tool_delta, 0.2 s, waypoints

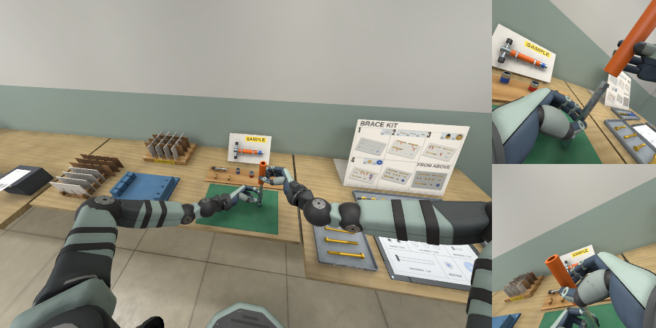R 59 407 371, -90 25 37, 38 0 92, 16, tips 13 24 104, 17 52 105, 3 53 105, -11 51 102. L 51 539 373, 96 17 -22, -22 0 -97, 8, tips 12 -29 104, 20 -49 105, 5 -49 105, -9 -37 47. Base. Camera 610, 0 69 72, 100 0 0

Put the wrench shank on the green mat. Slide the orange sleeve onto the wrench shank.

R486499501500498501486t499518494i500488496m500495498r500498500 L493500501500500500492t502484494i499508497m500508496r500500500 B500501499
